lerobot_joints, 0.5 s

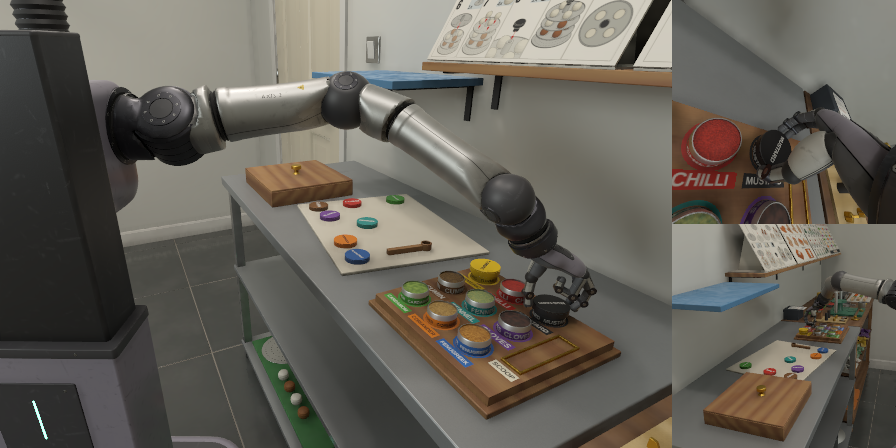R joints 138 75 -101 62 -80 42 118, -48 -759 53, 6 -2 -100, -6 -100 2, 53, tips 13 6 105, 20 71 105, 5 72 105, -9 36 47. Torso joints 708. Base. Camera -619 -427 416, 92 1 -38, 1 -100 0
{"j1.pos": 138.3, "j2.pos": 74.7, "j3.pos": -100.8, "j4.pos": 62.4, "j5.pos": -80.2, "j6.pos": 41.7, "j7.pos": 118.4, "grip.pos": 66, "thumb_x.pos": 13.1, "thumb_y.pos": 5.8, "thumb_z.pos": 104.5, "index_x.pos": 20.3, "index_y.pos": 71.0, "index_z.pos": 105.1, "middle_x.pos": 4.9, "middle_y.pos": 71.8, "middle_z.pos": 105.5, "ring_x.pos": -8.7, "ring_y.pos": 36.1, "ring_z.pos": 46.9, "t1.pos": 708.4, "forward.pos": 0.0, "left.pos": 0.0, "turn_left.pos": 0.0}

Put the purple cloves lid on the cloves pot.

{"j1.pos": 137.7, "j2.pos": 60.0, "j3.pos": -97.4, "j4.pos": 80.7, "j5.pos": -78.4, "j6.pos": 43.7, "j7.pos": 104.2, "grip.pos": 77, "thumb_x.pos": 13.1, "thumb_y.pos": 2.1, "thumb_z.pos": 104.5, "index_x.pos": 20.3, "index_y.pos": 76.9, "index_z.pos": 105.0, "middle_x.pos": 4.9, "middle_y.pos": 76.7, "middle_z.pos": 105.6, "ring_x.pos": -8.6, "ring_y.pos": 34.2, "ring_z.pos": 53.6, "t1.pos": 708.5, "forward.pos": 0.0, "left.pos": 0.0, "turn_left.pos": 0.0}
